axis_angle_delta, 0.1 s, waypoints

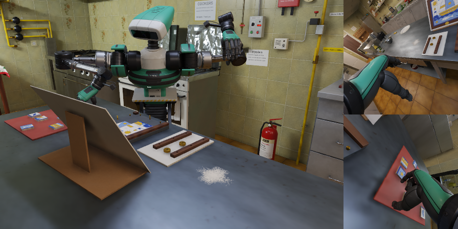R 372 -339 41, -19 -22 -96, 72 -70 1, 43, tips 15 7 124, 15 86 125, 7 44 74, -10 40 66, -22 39 60. L 379 366 307, 16 0 -99, -99 0 -16, 96, tips 15 12 123, 21 -106 124, 4 -106 125, -13 -107 122, -28 -104 102. Base. Camera 1627 68 468, -94 2 -34, 3 100 -1

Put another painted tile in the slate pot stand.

right position: 0.0 0.0 0.0; rotation: 0.68 -0.32 -0.66 0.3; gripper: 4.3; thumb: 0.1 0.1 0.0; index: 0.0 0.0 0.0; middle: 0.0 0.0 0.0; ring: 0.0 0.0 -0.1; little: 0.0 0.0 0.0
left position: 0.0 0.1 0.1; rotation: -0.18 0.93 0.31 0.8
base: 0.0 0.0 0.1
